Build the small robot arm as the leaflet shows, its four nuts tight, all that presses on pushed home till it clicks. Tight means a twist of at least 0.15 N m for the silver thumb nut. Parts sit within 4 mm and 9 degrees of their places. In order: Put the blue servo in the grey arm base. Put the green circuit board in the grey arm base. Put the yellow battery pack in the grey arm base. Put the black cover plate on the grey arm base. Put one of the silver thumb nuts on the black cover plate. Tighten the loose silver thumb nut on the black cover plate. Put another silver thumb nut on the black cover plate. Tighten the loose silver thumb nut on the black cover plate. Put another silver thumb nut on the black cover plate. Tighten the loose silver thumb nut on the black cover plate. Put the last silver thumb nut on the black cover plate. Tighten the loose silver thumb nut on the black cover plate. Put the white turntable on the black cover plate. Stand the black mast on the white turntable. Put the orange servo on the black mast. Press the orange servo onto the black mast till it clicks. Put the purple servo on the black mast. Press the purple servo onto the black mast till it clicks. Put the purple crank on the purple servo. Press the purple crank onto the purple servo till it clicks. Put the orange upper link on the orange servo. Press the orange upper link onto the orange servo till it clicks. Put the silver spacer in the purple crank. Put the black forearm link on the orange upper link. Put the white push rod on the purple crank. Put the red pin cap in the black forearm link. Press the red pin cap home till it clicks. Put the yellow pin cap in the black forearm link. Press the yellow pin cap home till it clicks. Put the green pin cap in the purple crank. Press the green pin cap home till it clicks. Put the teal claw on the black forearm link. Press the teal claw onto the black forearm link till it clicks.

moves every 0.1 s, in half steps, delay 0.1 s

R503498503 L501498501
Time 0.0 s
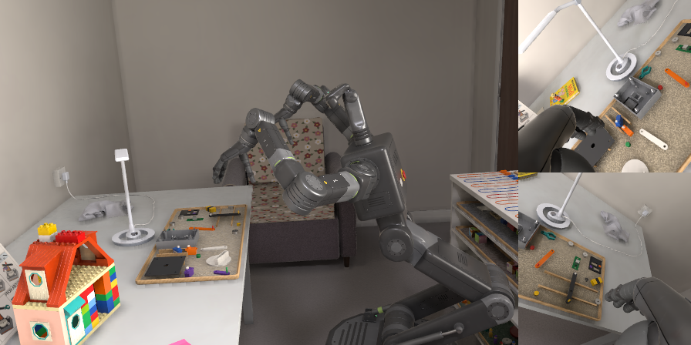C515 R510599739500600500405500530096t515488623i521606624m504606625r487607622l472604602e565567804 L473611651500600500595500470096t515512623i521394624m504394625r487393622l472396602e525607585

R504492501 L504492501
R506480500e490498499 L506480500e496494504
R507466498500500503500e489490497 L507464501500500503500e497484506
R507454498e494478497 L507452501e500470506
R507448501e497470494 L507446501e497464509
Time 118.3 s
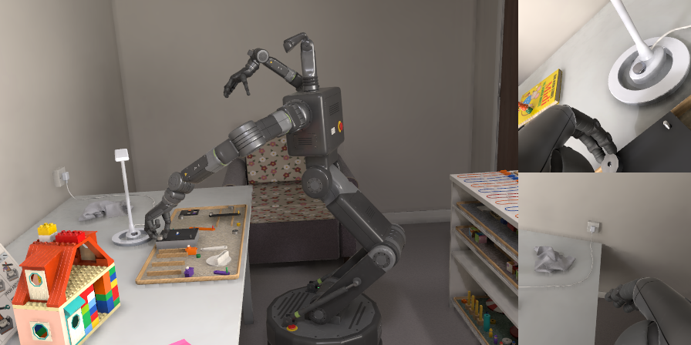C515 R467561867489591460404500528096t515488623i521606624m504606625r487607622l472604602e556562903 L398665676500600500600500492017t515470624i524438625m507438625r490458557l478459551e485578648

hold
Lt500492498i499506498m499505498
Lt500498500i500501500m500501500l500500501
Lt500501500i500499500m500499500
L503496503501492499500t500501500i500499500m500499500
L504496504501470499500t500502500i500499500m500499500
L503498503500448500500t500503500i500498500m500498500
L501498501500430500500t500507500i499493499m500493499r500500502l501501502
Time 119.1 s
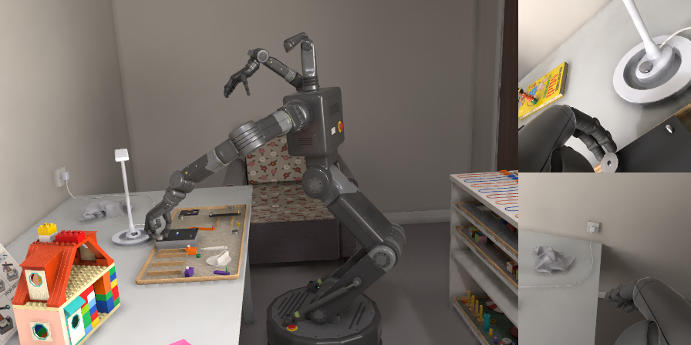C515 R467560867489591460404500528096t515488623i521606624m504606625r487607622l472604602e556562903 L399665676500600501600500505022t515472625i525435626m506434626r490458556l478458552e485578648

L500498500500420500500i499492499m500492499r500500504l500501502
L499496501500414500500t500503500i499495500m500494499r500501503l501503504e455514527
L499498501499412499500i500499500m500499500r501503504
L499496501499410499500i500501500r500502504l500500502
L501498501499410499500r500501503l500500502
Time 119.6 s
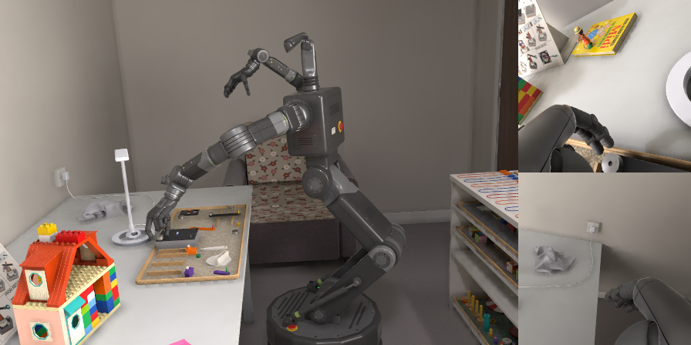C515 R467560867489591460404500528096t515488623i521606624m504606625r487607622l472604602e556562903 L399665676500600501572499570035t515478625i524428625m507427625r490460562l479461556e477581653

L501498501499410499500r500500502
L501498501499410499500r500500502l501501502e445518552
L501498501499410499500l501500502
L500498503500412500500
L501498501501428499500r500499501
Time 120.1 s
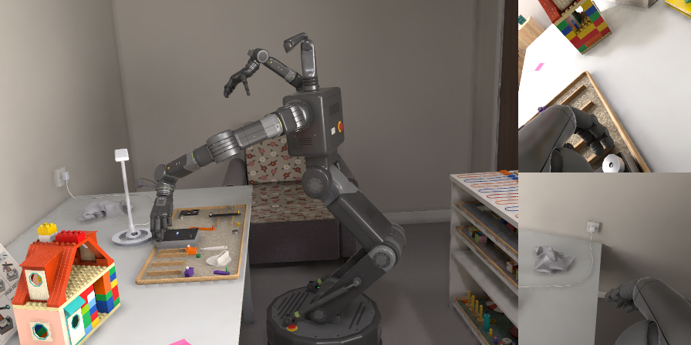C515 R467561867489591460404500528096t515488623i521606624m504606625r487607622l472604602e556562903 L399665676499600500501500600035t515478625i524428625m506428625r490460565l479461559e464586665

L501498501500460500500
Lt500494500i500505500m500505500
L503498500500500500500
Lt500495500i500505500m500505500
Lt500495500i500505500m500505500
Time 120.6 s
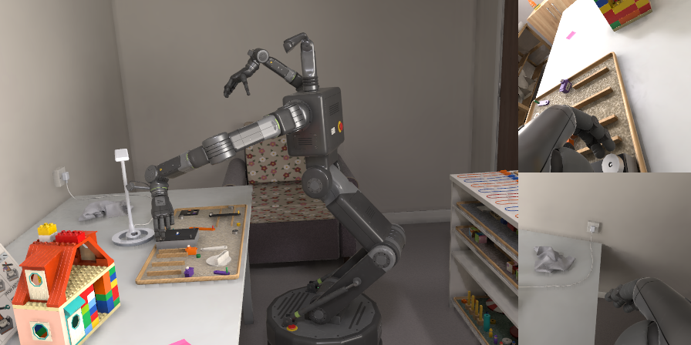C515 R467561867489591460404500528096t515488623i521606624m504606625r487607622l472604602e556562903 L399665677499600500475500597027t515473625i524432625m506432625r490460566l479461559e460588671

L501498501500518500500t500500499i500505500m500505500
L500498500500550500500i500505500m500506500
L501498499500576500500t500499500i500501500m500501500
L503496500500588500500t500494499i499502499m500502499r500500499
L504496501500588500500t501488498i499504499m500503498r500500497l500499498e548472449
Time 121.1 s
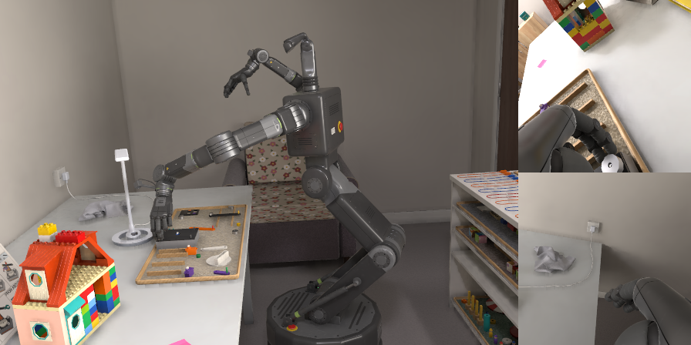C515 R467561867489591460404500528096t515488623i521606624m504606625r487607622l472604602e556562903 L399665676500600501513500599020t515472624i524437626m506438626r490460566l479461559e464587666

L503498500500588500500t500488497i499506498m500505497l501500497
L501496501501588501500t500488497i499507498r500500497l501500497
L501496501501588501500t500490497r500500497l501500498
L501496501500590500500t500492498i499506498m500503499r500500497l500500498
L501496501500590500500t501491498i499507498m499504499r500500497l500500498
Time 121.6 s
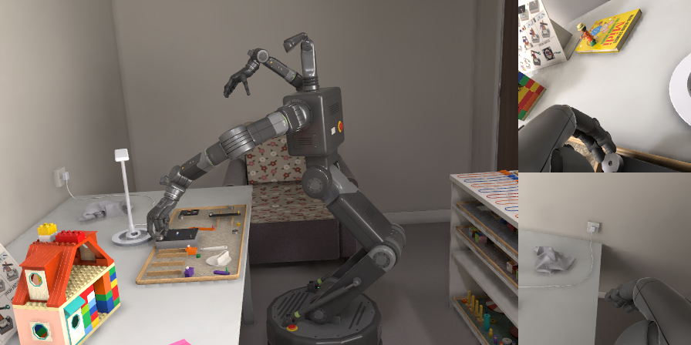C515 R467561867489591460404500528096t515488623i521606624m504606625r487607622l472604602e556562903 L399665676501600500579499561018t515469624i524436626m507438625r490460562l479461555e476581654

L502496504501584501500t501490497m499505498r500500497l500500498
L502496504501574501500t501489497i499508498m500506498l500499498
L503496503501568501500r500499498l500499498
L500496503501548501500t501490497i498509497
Lr499499498l500499499
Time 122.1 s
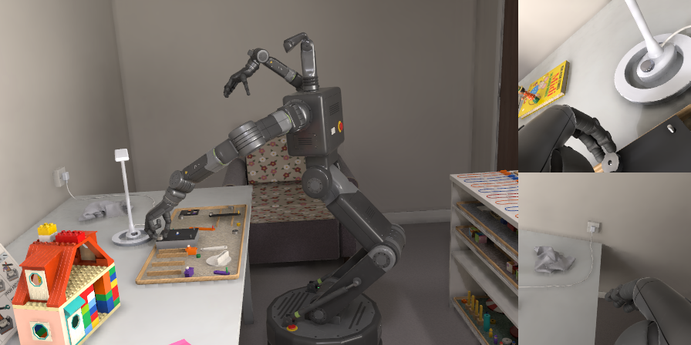C515 R467560867489591460404500528096t515488623i521606624m504606625r487607622l472604602e556562903 L399665676501600500600499502017t515469624i524435626m506437625r490460558l479460552e485577648

L502496504
hold
Li499508498r500498499l500499499
L501496501500500500500
hold
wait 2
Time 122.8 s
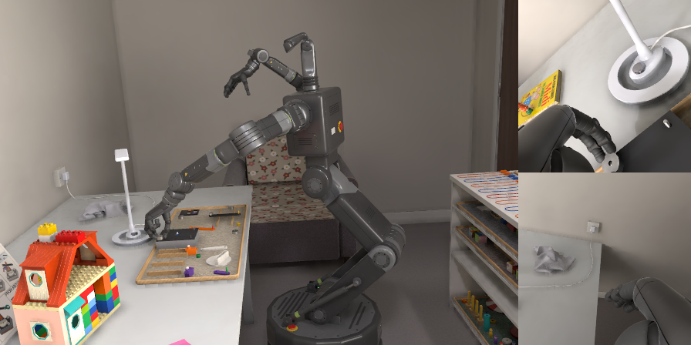C515 R467561867489591460404500528096t515488623i521606624m504606625r487607622l472604602e557562903 L399665676500600500600500492017t515469624i524436626m506438625r490457556l478458551e486577648

L501498501500500500500
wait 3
L503496503501498499500t501491497i499507498m500504498
Lt500496499i500503499m500502499
L503496506501498499500t500501500i500499500m500499500
L503496508500494500500t500501500
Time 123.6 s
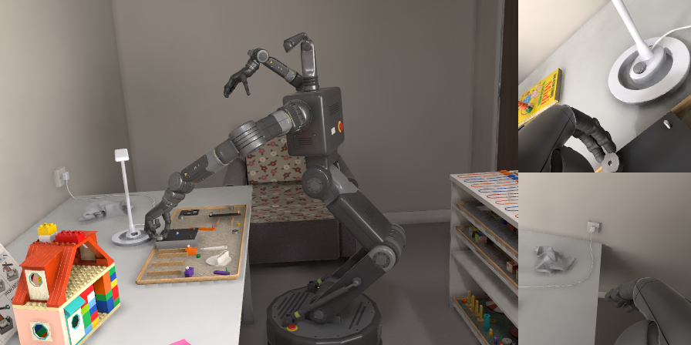C515 R467561867489591460404500528096t515488623i521606624m504606625r487607622l472604602e556562903 L399665676500600500600500492018t515470624i524435626m506437625r490457556l478458551e485577648

L503496508500472500500t500502500i500499500m500499500
L502498507500448500500t500502500i500498500m500498500
L502498504500430500500t500505500i500496499m500496499
L500498503500420500500t500506500i500495500m500493499r500501502l500501501
L500496503499414501500m500493499r500502506l501502505
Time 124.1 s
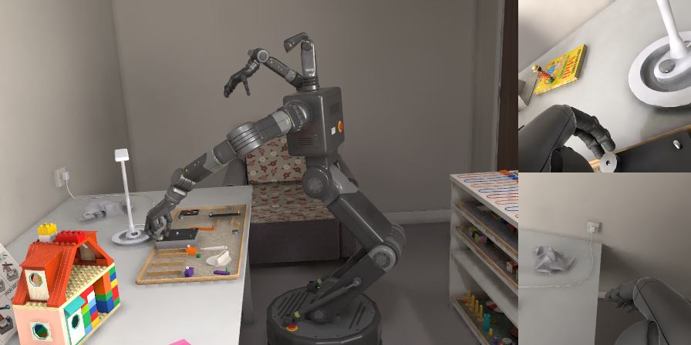C515 R467560867489591460404500528096t515488623i521606624m504606625r487607622l472604602e557562903 L399665677501600501595499530027t514474624i524431625m506432625r490457556l478458551e483578649

L499498501499412501500m500497500r500501505l500502504
L500498500499410501500r500501503l501502506
L500498500499410499500r500502503e444520544
L501496501499410499500r500502503l501500504
L500496500499410499500r500501503l500500502
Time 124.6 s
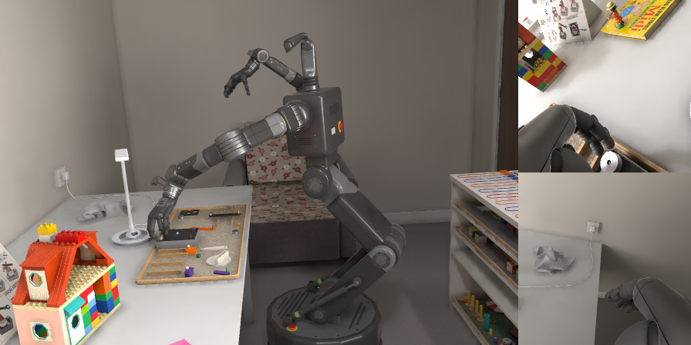C515 R467561867489591460404500528096t515488623i521606624m504606625r487607622l472604602e556562903 L399665677499600501547499588034t514477624i524429626m506428625r490460563l479461558e472584657

L501498501499410499500
L501498501500410500500r500499501
L501496501499426501500r500499501
L503498500499460499500r500499501
L503498500499488499500t501496501i499506500m500504501
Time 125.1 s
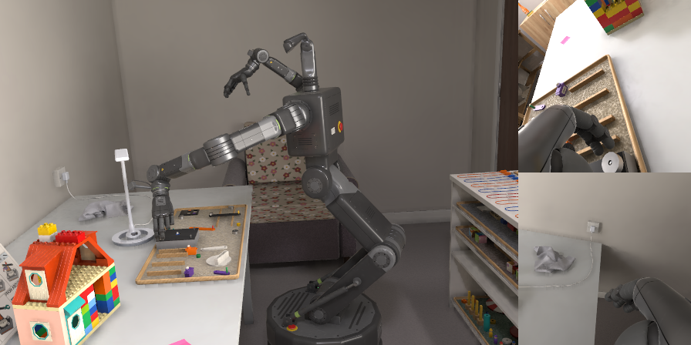C515 R467561867489591460404500528096t515488623i521606624m504606625r487607622l472604602e556562903 L399665677498600500481499598034t514478624i524429626m506428625r490460565l478461559e461589670

hold
Lt500496500i500506500m500505500
L501496501500502500500t500494500i500506500m500506500
L501498501500518500500i500501500m500506500
L500498500500550500500t500495500i500501499m500506500
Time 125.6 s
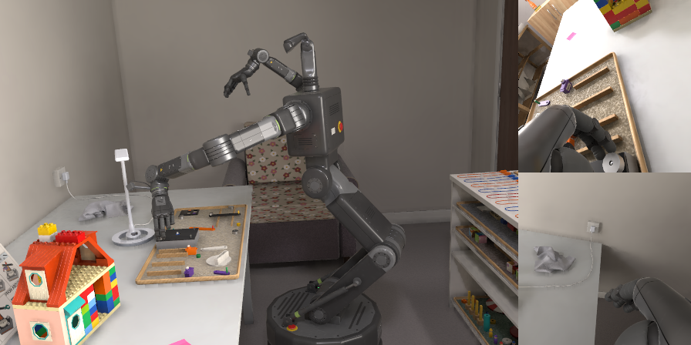C515 R467561867489591460404500528096t515488623i521606624m504606625r487607622l472604602e556562903 L399665677499600500476500597023t515472625i524435626m506434626r490460566l478461559e460590671

L501498501500576500500t500499500e534474455
L503496500500588500500t500495499i499507499m500502499
L501496501501590501500t500491497i499508498m500504497r500500497l501499498
L501498501501588501500t500490497i499508498
L500498503500588500500r500500497l501499497
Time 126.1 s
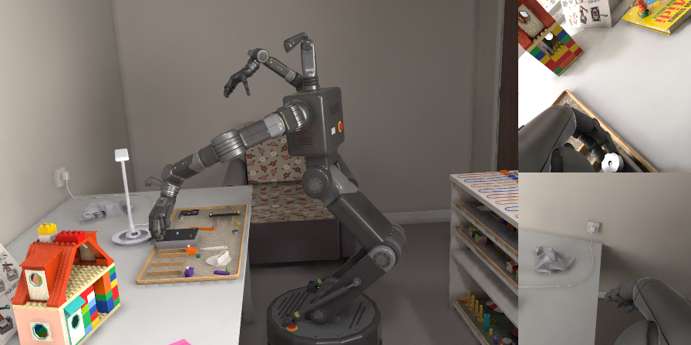C515 R467560867489591460404500528096t515488623i521606624m504606625r487607622l472604602e556562903 L399665677499600500543500590018t515469624i524436626m506437625r490460564l479461558e469585660

L500496503500588500500r500500497
L502496504501588501500r500500497l500500498
L503496503503590500500t502491497m500505498r500500497l500500498
L503496503501586499500t502490497i499507498m500506498r500500497l500500498
L502496504500576500500t502490497i498509498m500507498l500499498
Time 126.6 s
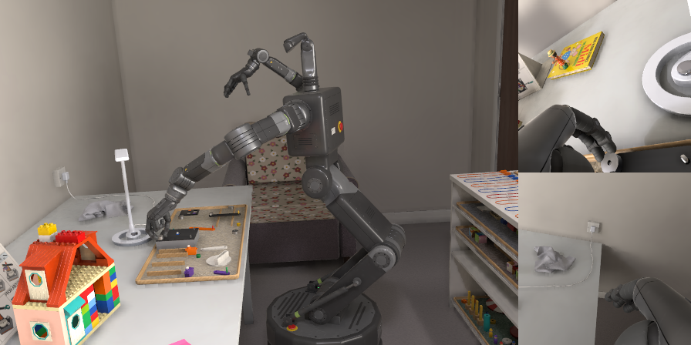C515 R467560867489591460404500528096t515488623i521606624m504606625r487607622l472604602e556562903 L399665677501600500594499533017t514468624i524436626m506436625r490460560l479460555e481580650

L502496504501568501500t502488497r500499498l500499498
L502496504501546501500r500499498l500499498
L500496500501520501500l500499498
Lr499499499
L501496501
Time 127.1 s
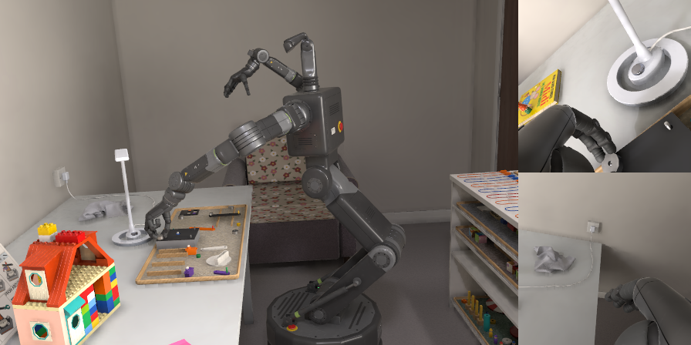C515 R467561867489591460404500528096t515488623i521606624m504606625r487607622l472604602e557562903 L399665677500600500600500492017t515469624i524436626m506438625r490459557l478458551e485578648

hold
Lt501492498i499506499m500504499
Lt500498500i500501500m500501500
Lt500501500i500499500m500499500
L501498501497498500500t500501500i500499500m500499500
L501498501499490499500t500502499i500498499m500498499
L501498501500468500500t500503500i500498500m500498500
L500498500500444500500t500506500i499494499m500493499r500500502l500501501
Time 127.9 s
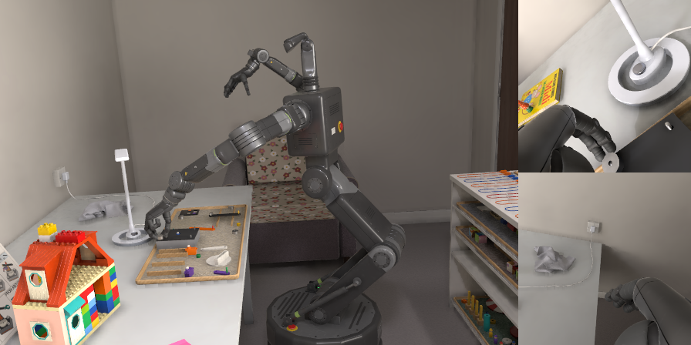C515 R467560867489591460404500528096t515488623i521606624m504606625r487607622l472604602e556562903 L399665677500600500600500495021t515471624i524434626m506435626r490458556l478458551e485578648

L500498500500428500500t500506500r500501504l500500503
L500498500499418499500l500501504
L501498501499414499500i500499500r500501506l501503504e453516529
L500498503499412499500l501502504
L499496501497410500500r500500504l501501504
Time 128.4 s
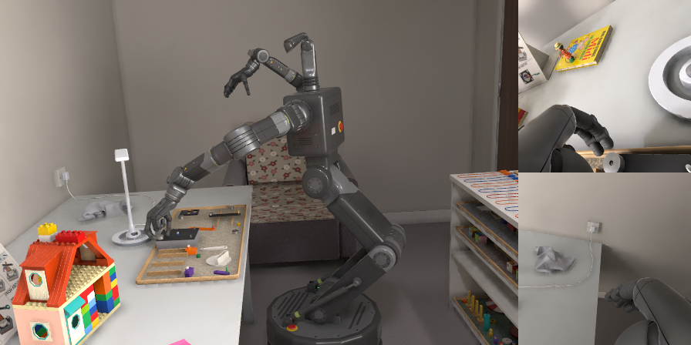C515 R467560867489591460404500528096t515488623i521606624m504606625r487607622l472604602e556562903 L399665677501600501588499547034t515477624i523428625m506429625r490459560l478459555e479581652

L501500501499410499500l501500502
L500500500499410499500r500500502l500500502
L501498499500410497500l500500501
L501498501500410497500
L501498501500412497500
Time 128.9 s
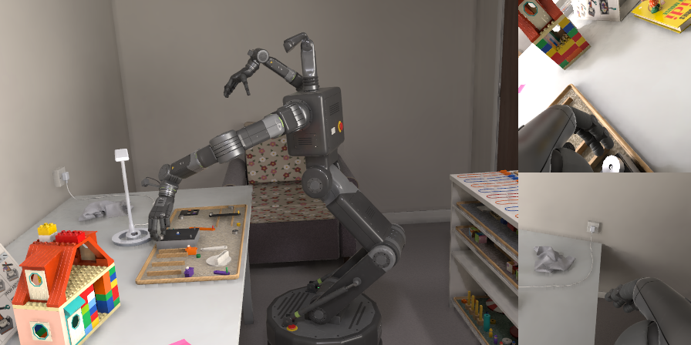C515 R467561867489591460404500528096t515488623i521606624m504606625r487607622l472604602e556562903 L398665677500600501521499598034t515478624i523428625m506428625r490460566l479461560e466586663

L503500503499434499500e466512545
L504498501499468499500
Lt500495500i500505500m500504500
hold
Li500505500m500504500
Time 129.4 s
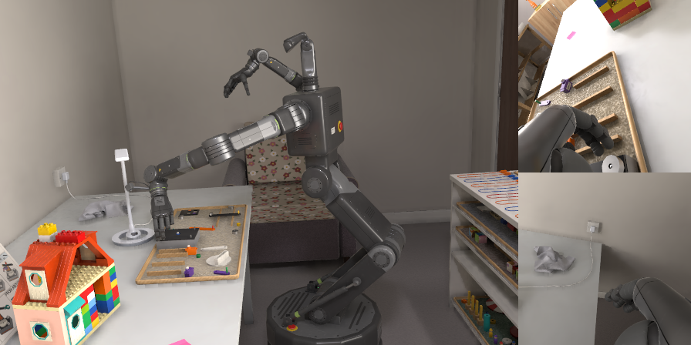C515 R467561867489591460404500528096t515488623i521606624m504606625r487607622l472604602e557562903 L399665677501600500475500597034t515478624i523429625m506429625r490460566l479461560e459589672

L500498500500502500500t500496500i500505500m500504500
L500498500500524500500t500501500i500505500m500504500
L501498499501556501500i500505500m500504500
L504498498501580501500i500505500m500504500
L503498500501588501500i500506500m500504500
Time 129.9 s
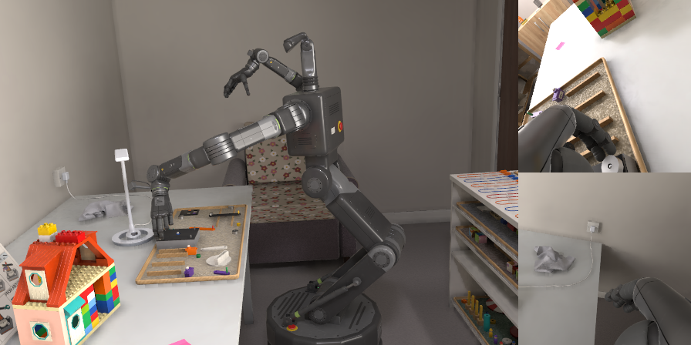C515 R467561867489591460404500528096t515488623i521606624m504606625r487607622l472604602e557562903 L398665677501600500487500599023t514474624i523437626m506436625r490460566l479461560e462588668

L501498501500588500500i500501499m500504500
L503496503501588501500i500500499m500504500
L502496504501590501500m500504500
L503498503501588501500t501496499i500504499m500501499
L502498504501588501500t501491498i499507498m500502498r500500498l500499498
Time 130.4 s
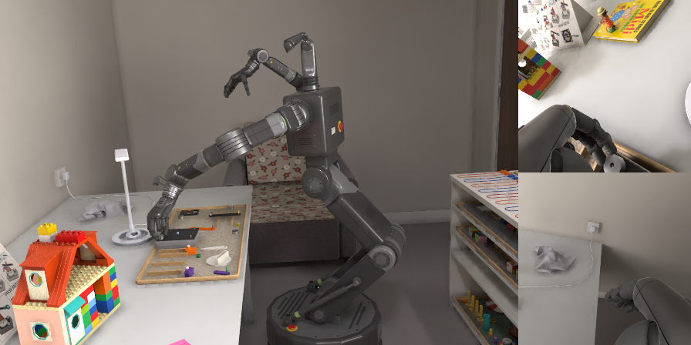C515 R467561867489591460404500528096t515488623i521606624m504606625r487607622l472604602e556562903 L399665676501600500566499575021t515475624i524437626m506441625r490460566l479461560e474583655

L502498504501588501500t501487497i499510498m500504498r500500497l501500497
L502496504501584501500m500505498r500500497l501499497
L504496504501576501500r500500497l501499497
L504498504501566501500t502491498i498511496r500500497
L501498501501540501500r500500497l500500498
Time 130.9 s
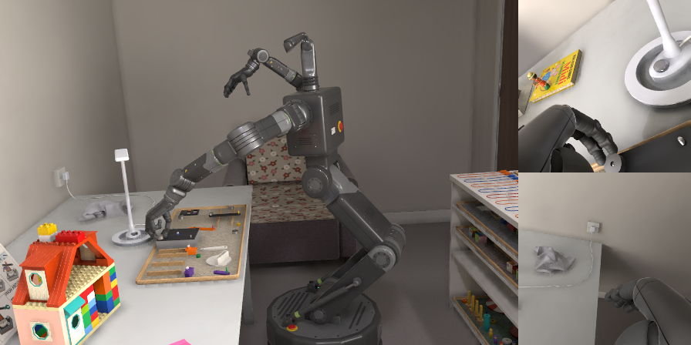C515 R467560867489591460404500528096t515488623i521606624m504606625r487607622l472604602e557562903 L398665677501600499599499510016t514470623i525437626m506441625r490460563l479460556e484578648

Lr500500497l500500498
Li497510497l500500498
Lr500499497l500499498
hold
Lt501495499i499505499m500502499r500500499
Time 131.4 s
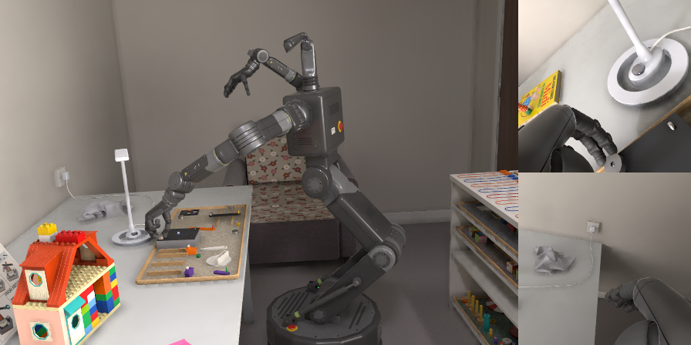C515 R467561867489591460404500528096t515488623i521606624m504606625r487607622l472604602e557562903 L398665677500600500600500492016t514471624i524438626m506442625r490460559l479460553e485578648

Lt500501500i501500500m500501500r500501501l500501501
Li501499500m500499500
L504498501501496499500t500502500m500499500r500500501
L504500501501482499500t500502500i500499499m500498499
L504500501501458499500t500503500i499498499m500498499
L501498501500440500500t500507500i499491499m500489499r500500502l501500502
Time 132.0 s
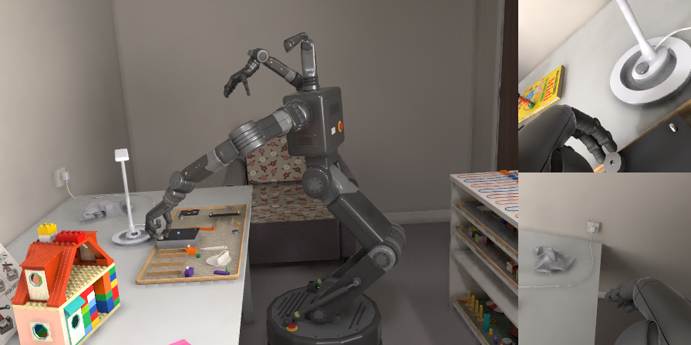C515 R467560867489591460404500528096t515488623i521606624m504606625r487607622l472604602e557562903 L399665677500600501600500500022t514473624i525435626m507438625r490460559l478460553e485578648

L500498500499426501500t501505500i499491499m500488500r500500504l500500502
L499496501499416501500t501502501i499495500m500491501
L500498503500410500500i499500500m500498501r500500504l500500502e453516529
L500498500499410499500i500502500m500501500r500500502
L497496500499412499500m500502500r500500502
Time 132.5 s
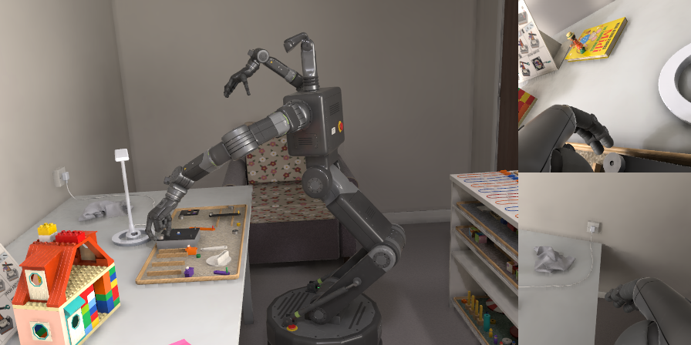C515 R467561867489591460404500528096t515488623i521606624m504606625r487607622l472604602e556562903 L399665677499600501577500564036t515478625i524427625m507427625r490460564l478460556e479581652

L501498501499410499500i500501500r500500502l500500502
L501498501500410500500
L501498501500410500500
L501498501501412499500l501500501
L503498503500416497500
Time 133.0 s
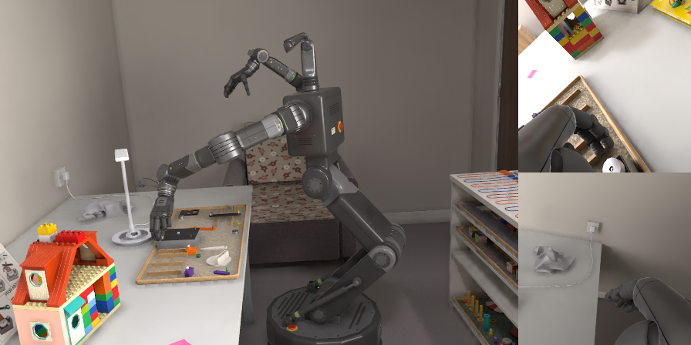C515 R467561867489591460404500528096t515488623i521606624m504606625r487607622l472604602e556562903 L399665677498600500508500600034t515478625i524428625m507429625r490460566l478460558e466587663

L503498503499444499500
L501498501500478500500t500497500i500502500m500502500l500501501
L501498499500496500500t500494500i500505500m500505500
Lt500494500m500505500
L503498500500502500500t500499500i500505500m500505500
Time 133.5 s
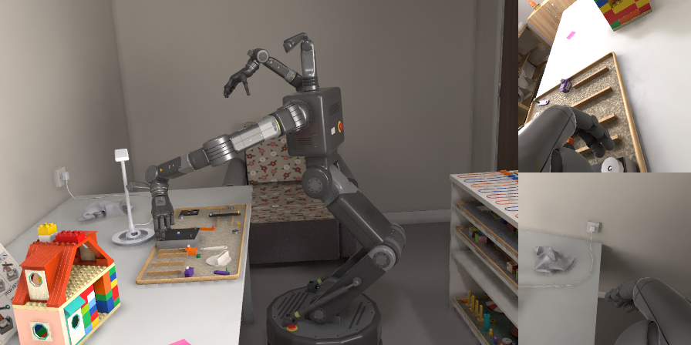C515 R467561867489591460404500528096t515488623i521606624m504606625r487607622l472604602e556562903 L399665677499600500475500597028t515475625i524432625m507432625r490460566l479461560e460590671

L501498499500506500500t500500499i500505500m500505500e500490497
L501498499500532500500i500505500m500505500
L501496499500564500500i500505500m500505500
L504496498500584500500i500505500m500505500
L503498500500590500500i500505500m500505500
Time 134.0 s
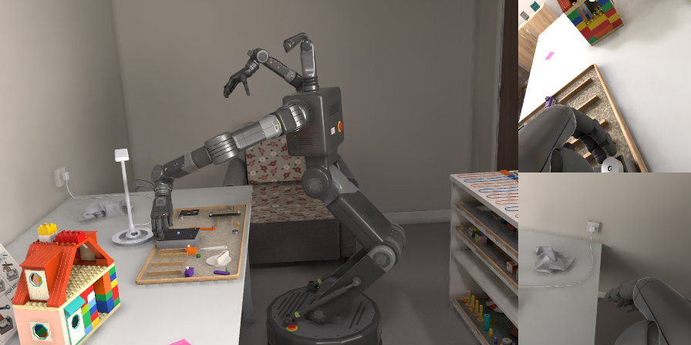C515 R467561867489591460404500528096t515488623i521606624m504606625r487607622l472604602e556562903 L398665677499600500505500600021t516476624i524439625m507439626r490460566l479461560e463588667

L503498500500590500500m500501500
L501498501500590500500t500494499i499502499m500501499r500500499
L501498501501588501500t500489498i499504498m499503498r500500497l500499498
L502498504501588501500t501486497i499507497m499505497l501500497
L503496503501588501500i499508497r500500497l501499497
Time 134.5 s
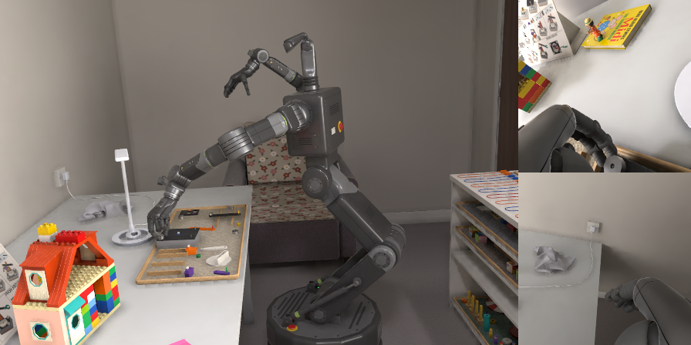C515 R467561867489591460404500528096t515488623i521606624m504606625r487607622l472604602e556562903 L399665677500600500574500567017t516473624i524439626m506443625r490460564l479461558e475582654

L501496501500588500500i498510497m500505498r500500497l501499497
L501496501500580500500i498512497r500500497
L503498503503572500500i498512496r500500497l500500498
L503498503503560500500t500490498r500500497l500500498
L504496501501536501500
